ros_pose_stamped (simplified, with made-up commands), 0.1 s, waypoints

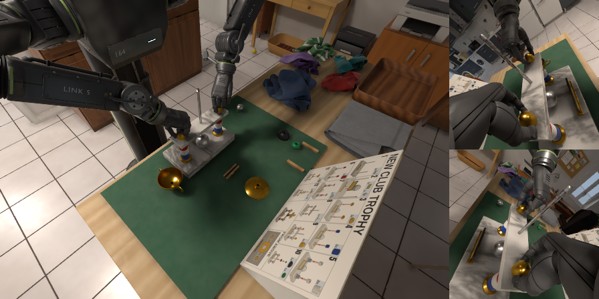R 401 -83 175, -1 0 -100, 43 90 0, 12, tips 12 23 104, 13 57 105, 6 38 53, -8 35 47, -18 35 43. L 400 86 176, -1 1 -100, -49 87 1, 12, tips 13 -23 104, 13 -57 105, 5 -38 52, -8 -35 47, -18 -35 43. Base. Camera 777 -321 657, -39 47 -79, 74 67 3
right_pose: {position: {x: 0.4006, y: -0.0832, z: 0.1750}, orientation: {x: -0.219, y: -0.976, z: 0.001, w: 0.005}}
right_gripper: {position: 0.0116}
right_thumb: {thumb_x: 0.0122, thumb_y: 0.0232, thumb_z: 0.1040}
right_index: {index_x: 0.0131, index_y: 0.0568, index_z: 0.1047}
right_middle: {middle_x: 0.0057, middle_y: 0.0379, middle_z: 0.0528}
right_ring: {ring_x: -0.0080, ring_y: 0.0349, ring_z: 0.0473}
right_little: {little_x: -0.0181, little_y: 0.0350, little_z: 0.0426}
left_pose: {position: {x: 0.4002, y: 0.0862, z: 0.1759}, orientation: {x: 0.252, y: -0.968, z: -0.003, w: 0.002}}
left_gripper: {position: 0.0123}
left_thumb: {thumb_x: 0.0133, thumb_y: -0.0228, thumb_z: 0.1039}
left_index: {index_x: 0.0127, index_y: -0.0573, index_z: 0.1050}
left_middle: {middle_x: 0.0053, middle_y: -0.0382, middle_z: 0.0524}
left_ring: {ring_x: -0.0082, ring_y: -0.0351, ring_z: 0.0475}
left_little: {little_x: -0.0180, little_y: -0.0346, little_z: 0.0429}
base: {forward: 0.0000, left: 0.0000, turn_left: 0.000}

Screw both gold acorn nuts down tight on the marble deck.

right_pose: {position: {x: 0.4028, y: -0.0837, z: 0.1756}, orientation: {x: -0.368, y: -0.930, z: 0.000, w: 0.000}}
right_gripper: {position: 0.0000}
right_thumb: {thumb_x: 0.0142, thumb_y: 0.0366, thumb_z: 0.1001}
right_index: {index_x: 0.0143, index_y: 0.0438, index_z: 0.1008}
right_middle: {middle_x: 0.0057, middle_y: 0.0377, middle_z: 0.0532}
right_ring: {ring_x: -0.0090, ring_y: 0.0358, ring_z: 0.0464}
right_little: {little_x: -0.0179, little_y: 0.0351, little_z: 0.0425}
left_pose: {position: {x: 0.4027, y: 0.0857, z: 0.1767}, orientation: {x: 0.106, y: -0.994, z: -0.001, w: -0.002}}
left_gripper: {position: 0.0000}
left_thumb: {thumb_x: 0.0123, thumb_y: -0.0298, thumb_z: 0.1019}
left_index: {index_x: 0.0145, index_y: -0.0499, index_z: 0.1031}
left_middle: {middle_x: 0.0053, middle_y: -0.0374, middle_z: 0.0529}
left_ring: {ring_x: -0.0085, ring_y: -0.0356, ring_z: 0.0470}
left_little: {little_x: -0.0175, little_y: -0.0339, little_z: 0.0435}
base: {forward: -0.0001, left: 0.0001, turn_left: 0.000}
